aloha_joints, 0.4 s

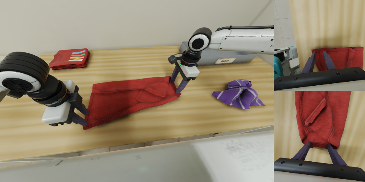R joints 104 54 -112 106 95 -77 -39, 446 -265 15, 0 0 -100, 100 0 0, 75. L joints 97 56 -96 138 92 -87 -5, 305 193 45, 1 0 -100, 100 7 1, 36. Torso joints 273. Base. Head -7 54. Camera 142 -9 432, 58 -7 -81, -12 -99 0
[1.689, 0.975, -1.670, 2.400, 1.608, -1.520, -0.085, 0.28, 1.808, 0.935, -1.952, 1.856, 1.655, -1.349, -0.686, 0.58, 0.273, 0.000, 0.000, 0.000, -0.120, 0.949]

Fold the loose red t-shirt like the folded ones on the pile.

[1.627, 0.980, -1.712, 2.435, 1.520, -1.486, -0.052, 0.28, 1.807, 0.935, -1.954, 1.857, 1.652, -1.347, -0.685, 0.58, 0.273, 0.000, 0.000, 0.000, -0.117, 0.948]
